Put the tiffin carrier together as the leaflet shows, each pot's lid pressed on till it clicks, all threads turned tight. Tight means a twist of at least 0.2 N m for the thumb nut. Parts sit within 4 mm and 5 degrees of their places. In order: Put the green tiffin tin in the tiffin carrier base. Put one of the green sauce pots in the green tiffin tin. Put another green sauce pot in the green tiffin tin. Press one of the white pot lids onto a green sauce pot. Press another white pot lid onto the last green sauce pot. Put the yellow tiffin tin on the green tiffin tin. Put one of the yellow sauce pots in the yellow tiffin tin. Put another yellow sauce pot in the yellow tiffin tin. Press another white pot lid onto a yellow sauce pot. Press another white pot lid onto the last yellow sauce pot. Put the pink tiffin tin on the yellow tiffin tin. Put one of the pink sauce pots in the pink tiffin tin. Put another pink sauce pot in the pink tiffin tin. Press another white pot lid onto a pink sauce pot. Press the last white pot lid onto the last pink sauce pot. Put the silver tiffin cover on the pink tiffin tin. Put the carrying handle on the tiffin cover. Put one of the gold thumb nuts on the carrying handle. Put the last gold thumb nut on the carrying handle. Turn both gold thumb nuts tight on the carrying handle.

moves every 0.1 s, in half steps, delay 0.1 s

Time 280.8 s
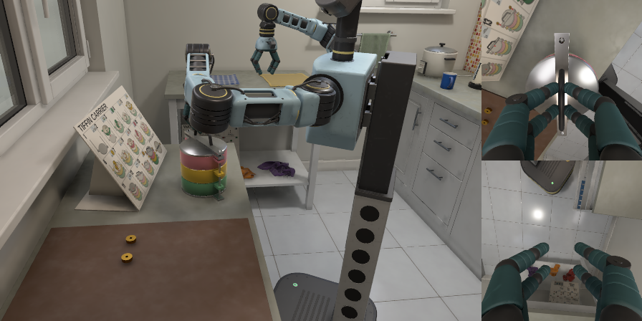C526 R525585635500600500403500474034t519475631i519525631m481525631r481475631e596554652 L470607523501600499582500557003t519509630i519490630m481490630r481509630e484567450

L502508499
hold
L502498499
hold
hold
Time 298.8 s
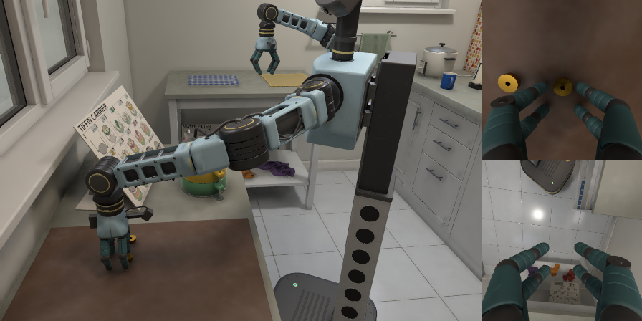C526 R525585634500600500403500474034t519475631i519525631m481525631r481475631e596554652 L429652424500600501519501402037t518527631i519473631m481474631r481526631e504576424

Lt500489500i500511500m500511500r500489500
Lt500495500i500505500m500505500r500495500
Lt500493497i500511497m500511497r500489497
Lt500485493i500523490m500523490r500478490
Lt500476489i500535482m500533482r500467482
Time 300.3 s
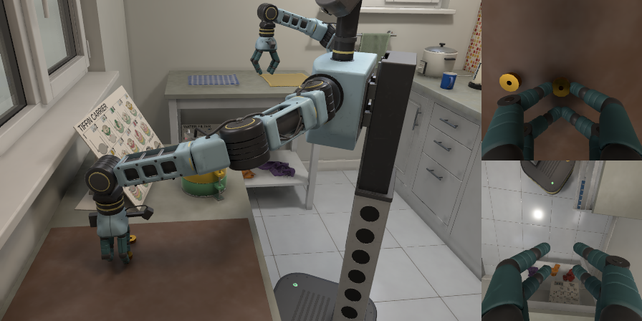C526 R525585634500600500403500474028t519478631i519522631m481522631r481478631e596554652 L429648424500600501519501402019t519517630i519482630m481495626r481505626e504575423

Rt500499500r500499500 L513404544500502500500m500514492
L521406571500508500500
L529418593500516500500t500483493i500527487m500513493r500487493
L533432608499524498500
L535438617502530499500r500488493
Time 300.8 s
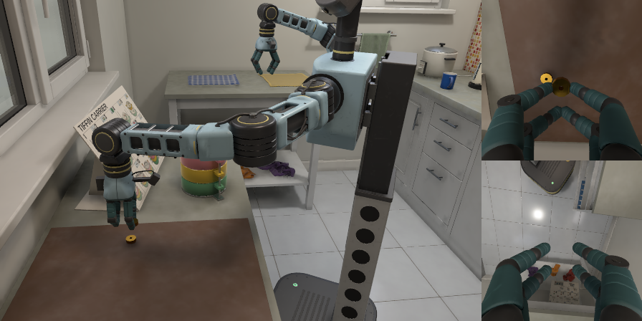C526 R525585634500600500403500474029t519477631i519523631m481524632r481477631e596554652 L434629441499600500510500400019t519517630i519482630m481495626r481505626e508572420

L535444619502536499500t500484494
L536444621502538499500r500488494
L536446621502538499500
L536446621502538499500
Re500502500 L535446622502538499500i501526488m500512494e463486531
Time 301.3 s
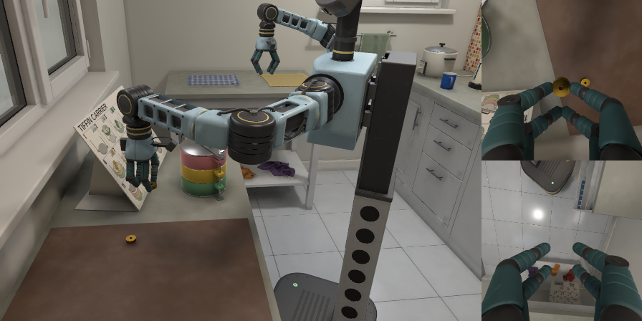C526 R525585634500600500403500474029t519477631i519523631m481524632r481477631e596554652 L441619464499600500486500401019t519517630i519482630m481495626r481506626e506571422

L536446624500538500500
L536444621500538500500
L536444621500538500500
L536446621502538499500t500485494i501525489m500511494r500489494
L536446621502538499500
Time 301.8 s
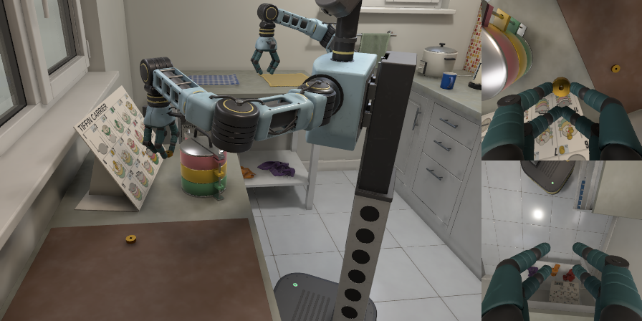C526 R525585634500600500403500474029t519477631i519523631m481524632r481477631e596554652 L449606492499600500456500410019t519517630i519482630m481494627r481506626e496567431

L538448620502538499500i501525489
L536452621502538499500i501525489
L538464622502538499500i501525489r500490495
L537474625500538500500i501525489
L537484625500536500500e462482595
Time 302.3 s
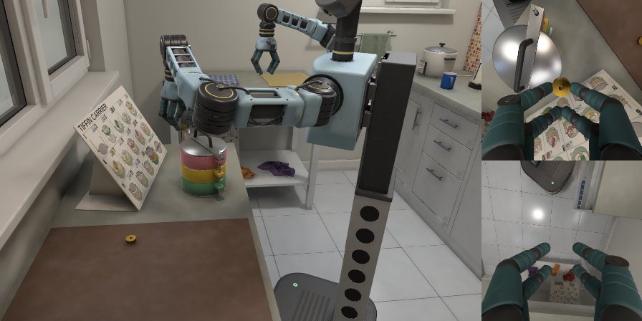C526 R525585634500600500403500474029t519477631i519523631m481524632r481477631e596554652 L456598516500600500435500424019t519517630i519482630m481494627r481506626e485564448

L539492627502536499500e467482601
L539500627503532500500
L537506625503528500500
L534522618501518502500t500485495i501525489
L531540605501510502500i501525489
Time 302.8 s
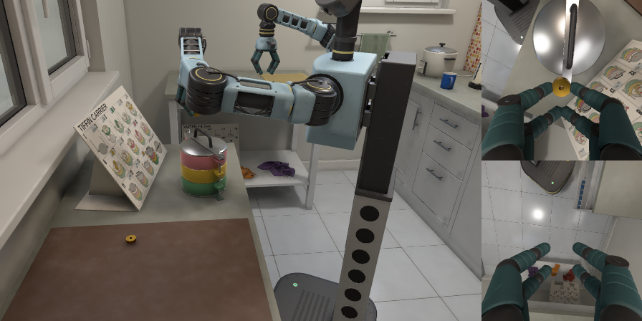C526 R525585635500600500403500474029t519477631i519523631m481524632r481477631e596554652 L464599546500600499419500442019t519517630i519482630m481494627r481506627e480561471

L522552573i501525489
L514554541503502500500i501524490m500510495
L506538513t500486495i502523490m500509495r500491495
Li502522491m500508496r500492496
Lt500487495i502522491
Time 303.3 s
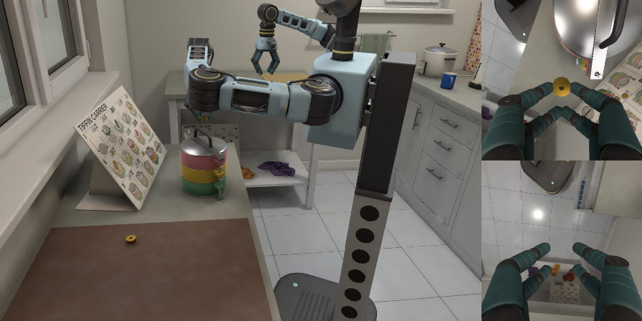C526 R525585635500600500403500474029t519477631i519523631m481524632r481477631e596554652 L467608554500600500418500443020t519517631i519482630m481494627r481506627e479564479

L500500497i502521491m500507496r500493496
Li502521491
Li502521491
Li502521491r500493497
R500498494 L500500494i502522490
Li502522490m500508496
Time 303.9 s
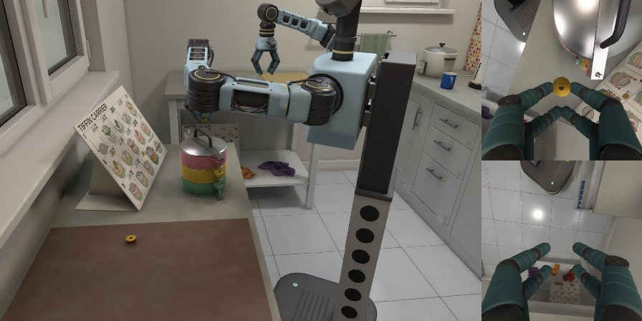C526 R525585635500600500403500474029t519477631i519523631m481524632r481477631e596554652 L467608554500600500418500443020t519517630i519482630m481494627r481506627e479564479

R500498494 L500500494i502522490r500492496
Li502522490
Li502522490
Li502522490
Li502522490
L494498490i502522490
L481498477i502522490
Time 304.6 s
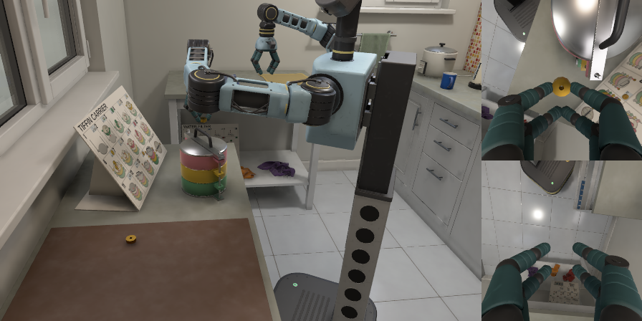C526 R525585634500600500403500474029t519477631i519523631m481524632r481477631e596554652 L466608553500600500418500443020t519517630i519482630m481494627r481506627e479564478

L465500464i502522490
L453502453i502522490
L452506452t499487495i503522490
L458510457i503522490
L471512469i503522490
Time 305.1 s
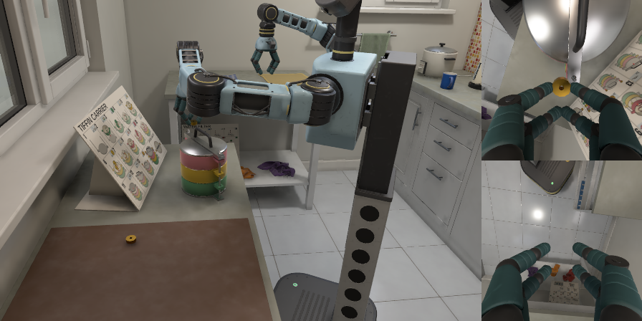C526 R525585634500600500403500474029t519477631i519523631m481524632r481477631e596554652 L457609545500600501418501443020t518517630i519482630m481494627r481506627e479565472

L486514483i503522490
L496514493498498501500i503522490
L500512497i503522490
L502508499i502522490
Li502522490
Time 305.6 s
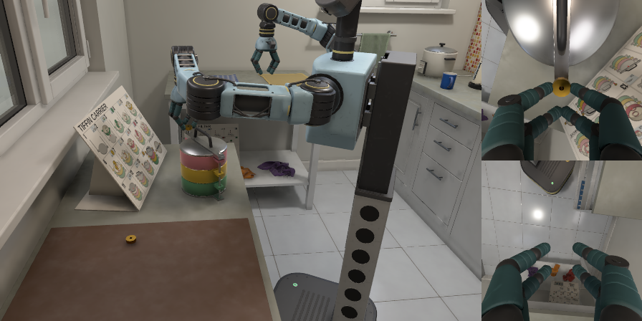C526 R525585634500600500403500474029t519477631i519523631m481524632r481477631e596554652 L455612543500600500418500442020t518517630i519482630m481494627r481506627e479567471

Li502522490
Li502522490
Li502522490
Li502522490
L503502497i502522490
L503504497i502522490
L500506497t500493498i501511496m500504498r500496498
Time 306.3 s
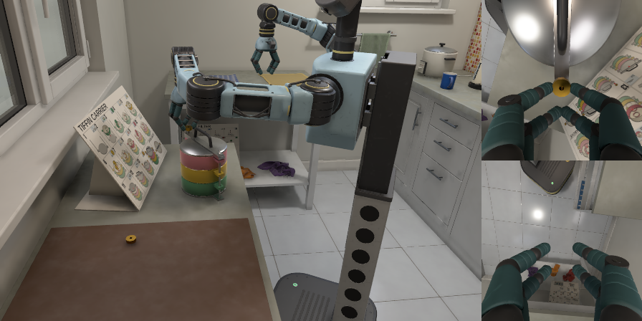C526 R525585634500600500403500474029t519477631i519523631m481524632r481477631e596554652 L455612543500600500418500442020t518517630i519482630m481494627r481506627e479567471

L500504497t501500500i500499500m500500499r500499500
Lt500502500i500498500m500498500r500502500
Lt500504500i500497500m500496500r500504500
Lt500504500i500497500r500504500
Lt500502500
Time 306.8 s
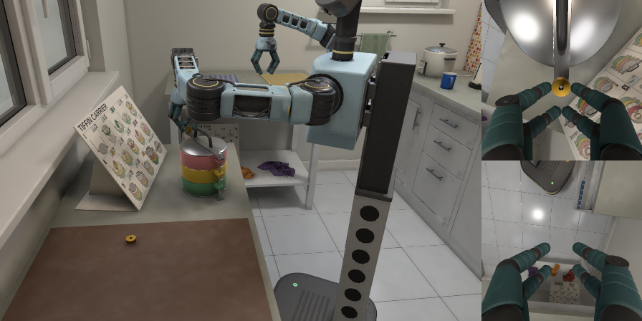C526 R525585634500600500403500474029t519477631i519523631m481524632r481477631e596554652 L455613543500600500418500442028t518522631i519477631m481490627r481510627e479567471

Li500501500m500493502r500508502
Li500501500m500491503r500510503
L502486499t500505500i500496500m500486503r500514503
L502462499
L500434484500502500500m500492501r500508501
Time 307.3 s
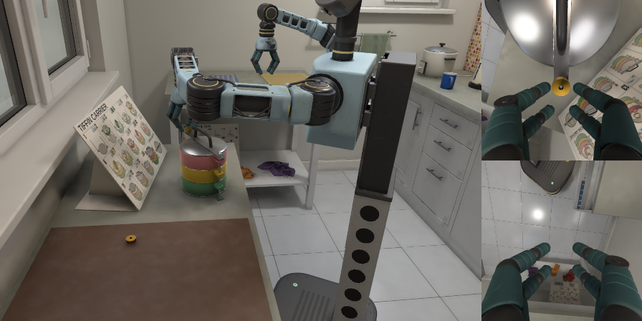C526 R525585634500600500403500474029t519477631i519523631m481524632r481477631e596554652 L455610543500600500418500442036t518526631i519474631m481477630r481524630e479566471

L495416460500504500500t501501500m500495501r500504501
L489422425500518500500
L483448396500538500500
L481478378500558500500
L481502375499574498500
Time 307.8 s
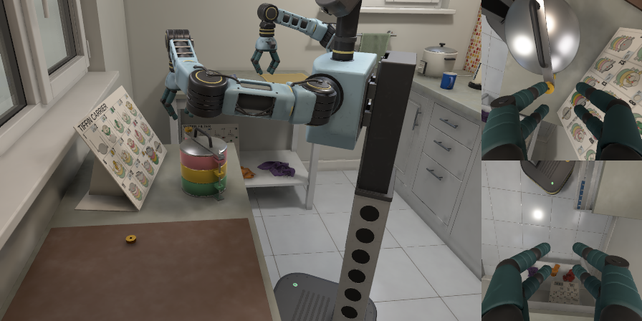C526 R525585634500600500403500474029t519477631i519523631m481524632r481477631e596554652 L452598528499600500409500458038t519527631i519473631m481473631r481527631e482562459

L481518378499582498500
L482530385499586498500
L481540388500586500500
L484546391498586501500
L482548392498586501500
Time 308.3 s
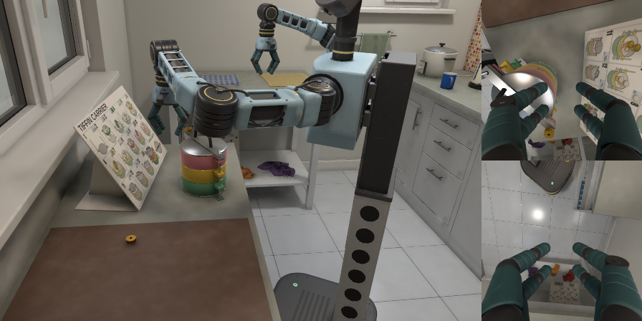C526 R525585634500600500403500474029t519477631i519523631m481524632r481477631e596554652 L448604503500600501402500519038t519527631i519473631m481473631r481527631e489567441

L482548392498586501500
L482550392498586501500
L482550392498586501500
L484550394498586501500
L484550394498586501500
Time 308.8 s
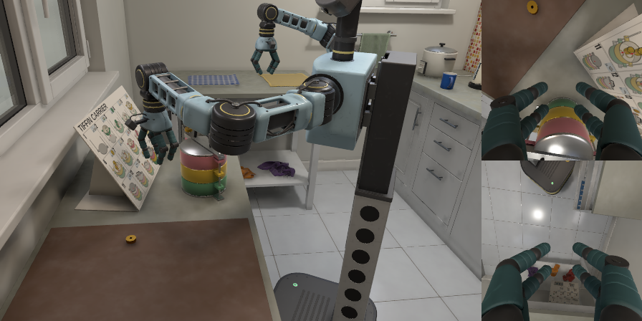C526 R525585634500600500403500474029t519477631i519523631m481524632r481477631e596554652 L443615480500600501432500574038t519527631i519473631m481473631r481527631e499570428

L484548394500586500500
L484548394500586500500
L484550391498584501500
L483554389498582501500
L482564392498570501500
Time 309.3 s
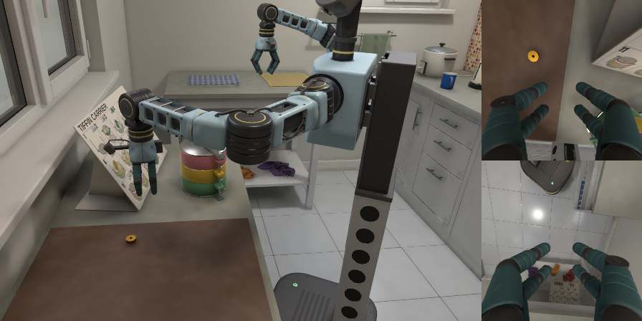C526 R525585634500600500403500474029t519477631i519523631m481524632r481477631e596554652 L439626457500600501489499599038t519527631i519473631m481473631r481527631e507572421

L484576401498550501500
L490580422498528501500
L494574450
L498554476
L501530492
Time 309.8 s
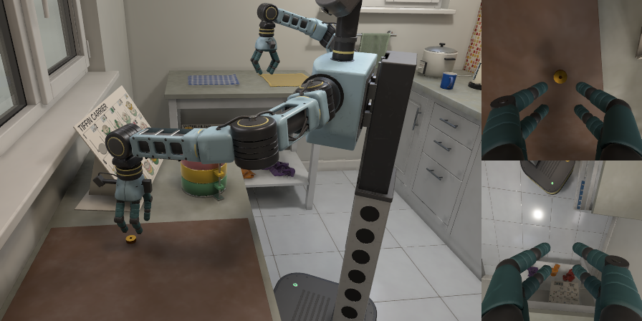C526 R525585634500600500403500474029t519477631i519523631m481524632r481477631e596554652 L436643441501600500511500599038t519527631i519473631m481473631r481527631e509574420

L502510499
hold
hold
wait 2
L503498503
hold
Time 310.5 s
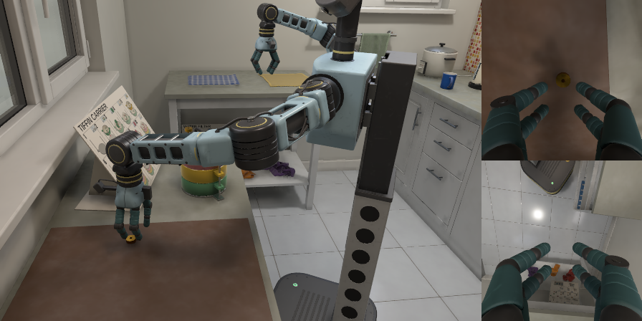C526 R525585634500600500403500474029t519477631i519523631m481524632r481477631e596554652 L436644441500600500511500599038t519527631i519473631m481473631r481527631e508574420

L503498503
hold
hold
L504518502
L504536502501502502500
L504546502
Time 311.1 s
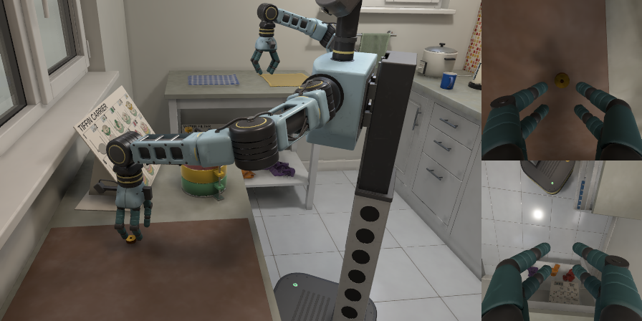C526 R525585634500600500403500474029t519477631i519523631m481524632r481477631e596554652 L436646442500600500512500599038t519527631i519473631m481473631r481527631e508574420

L503540500
L503524500500500500500
hold
hold
Lt500495500i500505500m500505500r500494500
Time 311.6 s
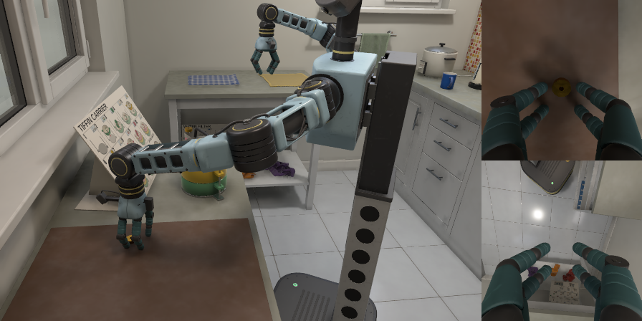C526 R525585634500600500403500474029t519477631i519523631m481524632r481477631e596554652 L437652442500600500512500599038t519527631i519473631m481473631r481527631e507576421

Lt500489500i500511500m500511500r500489500
Lt500494500i500505500m500506500r500495500
Lt500493498i500511497m500511497r500489497
Lt500485494i500524490m500524490r500476490
Lt500476488i500536480m500534480r500465480
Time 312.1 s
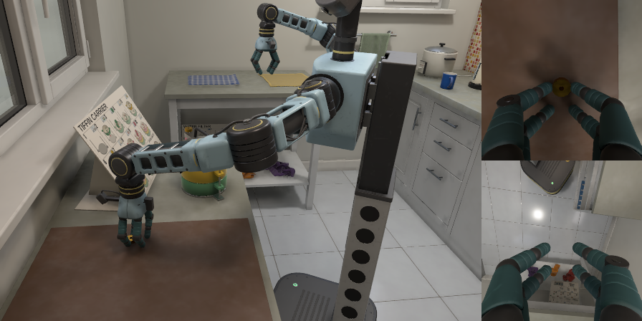C526 R525585634500600500403500474029t519477631i519523631m481524632r481477631e596554652 L437652442500600500512500599019t519518630i519482630m481494626r481506626e507576421

Lt500476488i500536479m500528482
Lt500476489i500535481m500521488r500479487
Lt500478490i500533482m500519489r500481488
Lt500479491i500532483m500518490r500482489
Lt499481492i500531484m500517490r500483490
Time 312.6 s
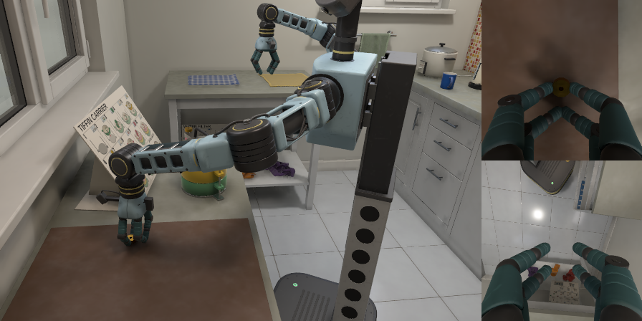C526 R525585634500600500403500474029t519477631i519523631m481524632r481477631e596554652 L437652442500600500512500599019t519516629i519482630m481495626r481505626e507576421

Li500530485m500516491r500484491
L503494500t500482493i500529486m500514492r500485492
L503474500t500483493
L503448503i500528487m500513493r500486493
L510420515
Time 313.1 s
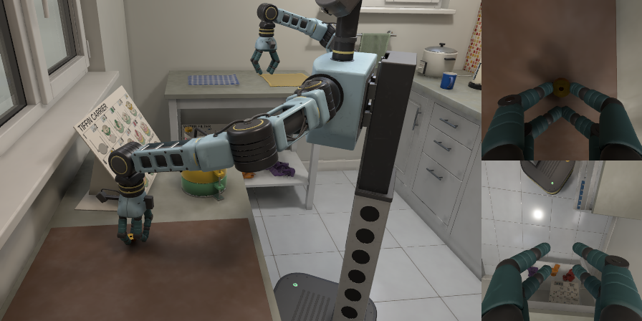C526 R525585634500600500403500474029t519477631i519523631m481524632r481477631e596554652 L437648442500600500512500599019t518517630i519482630m481495626r481505627e508575420

L521402532500504500500
L535398554500510500500t500484494i500527488r500487493
L545402572500520500500m500512494
L554414586499532498500
L557420593500540497500i500526488r500488493
